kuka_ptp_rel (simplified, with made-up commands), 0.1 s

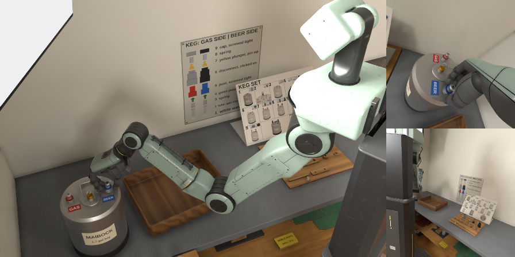R joints -21 29 99 6 -91 -10, 666 264 1027, 1 -1 -100, 84 54 0, 29, tips 19 32 149, 31 80 150, 8 80 150, -14 48 78. Torso joints 699. Base. Camera -234 819 2115, 51 -58 -64, -76 -64 -3

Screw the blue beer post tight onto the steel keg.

PTP_REL {A1 1.67, A2 1.49, A3 -2.75, A4 5.96, A5 -1.45, A6 -8.59}
SET_ring({ring_x 0.0, ring_y 0.2, ring_z 1.0})
